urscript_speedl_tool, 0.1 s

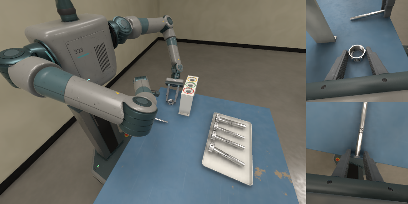R -80 669 597, 0 100 0, -30 0 -95, 36. L 102 670 741, -24 55 -80, -96 0 28, 51. Base. Camera 690, -3 68 74, 100 4 0

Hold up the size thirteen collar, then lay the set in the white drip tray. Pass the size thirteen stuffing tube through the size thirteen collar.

speedl(in_tool([0.012, 0.003, -0.168, 0.00, 0.00, 0.00]), a=5) # right
rq_move(187) # right
speedl(in_tool([0.082, -0.002, -0.057, -0.02, -0.02, 0.02]), a=5) # left
rq_move(173) # left
set_base([0.000, 0.000, 0.00])
